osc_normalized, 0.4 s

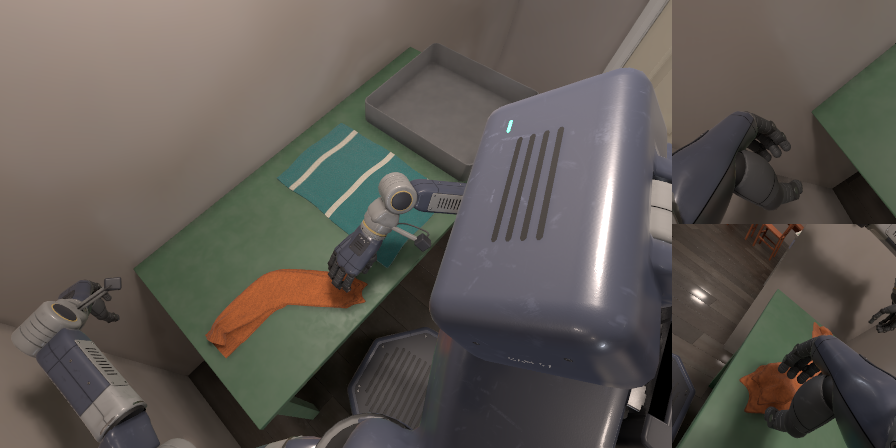R 295 -80 882, 4 13 -99, 23 96 13, 46, tips 15 16 124, 21 77 126, 4 77 125, -12 78 122, -27 80 109. L 709 278 943, 0 0 -100, -96 28 0, 39, tips 15 -20 125, 21 -74 125, 4 -73 125, -13 -74 121, -28 -76 109. Base. Camera 109 167 1707, 32 -36 -87, -84 -54 -8

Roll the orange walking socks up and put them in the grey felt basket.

[0.013, 0.014, -0.018, 0.006, -0.002, -0.001, 0.04, 0.000, 0.000, 0.000, 0.000, 0.000, 0.000, 0.000, 0.000, 0.000, 0.000, 0.000, 0.000, 0.000, 0.000, 0.000, 0.007, 0.005, 0.003, 0.004, 0.004, -0.002, 0.20, 0.000, 0.000, 0.000, 0.000, 0.000, 0.000, 0.000, 0.000, 0.000, 0.000, 0.000, 0.000, 0.000, 0.000, 0.000, 0.000, 0.000, 0.000]
